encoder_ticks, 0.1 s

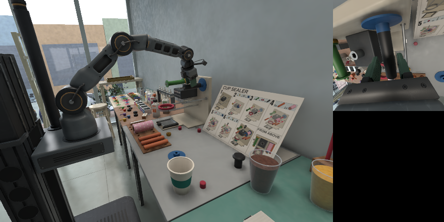R joints 0 42 63 17 55 -3, 696 48 298, 35 24 -91, -2 -97 -26, 41. Torso joints 510. Base. Camera 151 -766 452, 39 87 -32, 90 -43 -7
2044,2527,2766,2238,2674,2013,41,510,0,0,2048

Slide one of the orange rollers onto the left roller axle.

2063,2501,2772,2229,2741,2009,35,510,0,0,2048
